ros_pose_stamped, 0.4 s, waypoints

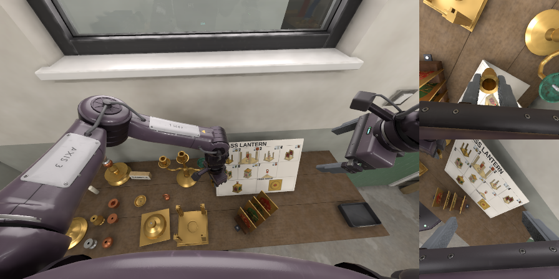R 371 -308 1292, 42 11 -90, 79 -53 30, 110. L 426 -13 963, 0 0 -100, 86 51 0, 28. Base. Camera 132 0 1605, 64 2 -77, 2 -100 0
right_pose: {position: {x: 0.3711, y: -0.3085, z: 1.2924}, orientation: {x: 0.847, y: 0.482, z: 0.215, w: 0.056}}
right_gripper: {position: 0.1100}
left_pose: {position: {x: 0.4256, y: -0.0134, z: 0.9627}, orientation: {x: -0.495, y: -0.869, z: -0.001, w: 0.001}}
left_gripper: {position: 0.0275}
base: {forward: 0.0000, left: 0.0000, turn_left: 0.000}

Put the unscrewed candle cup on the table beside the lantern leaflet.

right_pose: {position: {x: 0.3709, y: -0.3085, z: 1.2924}, orientation: {x: 0.847, y: 0.482, z: 0.215, w: 0.057}}
left_pose: {position: {x: 0.3800, y: -0.0405, z: 0.9273}, orientation: {x: -0.668, y: -0.744, z: 0.001, w: 0.000}}
left_gripper: {position: 0.0000}
